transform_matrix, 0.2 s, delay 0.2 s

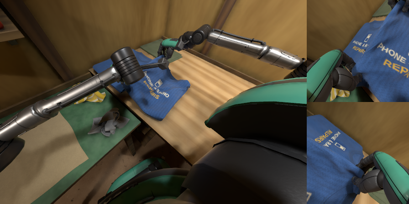R 543 -377 935, 22 5 -97, 94 27 22, 3, tips 17 41 123, 23 61 127, 5 57 126, -13 52 122, -27 52 109. L 463 -146 931, 18 -3 -98, -97 18 -18, 0, tips 15 -45 121, 16 -60 126, 4 -58 125, -13 -51 122, -28 -53 109. Base. Head -32 46. Camera 139 -42 1246, 47 -36 -81, -52 -85 9
right matrix: -0.279 0.935 0.218 0.543 0.960 0.274 0.054 -0.377 -0.009 0.225 -0.974 0.935; gripper: 0.003; thumb: 0.017 0.041 0.123; index: 0.023 0.061 0.127; middle: 0.005 0.057 0.126; ring: -0.013 0.052 0.122; little: -0.027 0.052 0.109
left matrix: -0.181 -0.968 0.177 0.463 -0.984 0.179 -0.028 -0.146 -0.005 -0.179 -0.984 0.931; gripper: 0.000; thumb: 0.015 -0.045 0.121; index: 0.016 -0.060 0.126; middle: 0.004 -0.058 0.125; ring: -0.013 -0.051 0.122; little: -0.028 -0.053 0.109
base: 0.000 0.000 0.000
head: -0.550 0.798

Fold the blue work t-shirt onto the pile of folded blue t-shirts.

right matrix: -0.263 0.923 0.281 0.578 0.965 0.254 0.066 -0.367 -0.011 0.289 -0.957 0.954; gripper: 0.000; thumb: 0.020 0.071 0.108; index: 0.020 0.038 0.117; middle: 0.005 0.047 0.120; ring: -0.012 0.047 0.120
left matrix: -0.171 -0.957 0.236 0.497 -0.985 0.168 -0.036 -0.136 -0.005 -0.238 -0.971 0.950; thumb: 0.019 -0.069 0.108; index: 0.019 -0.038 0.117; middle: 0.005 -0.048 0.120
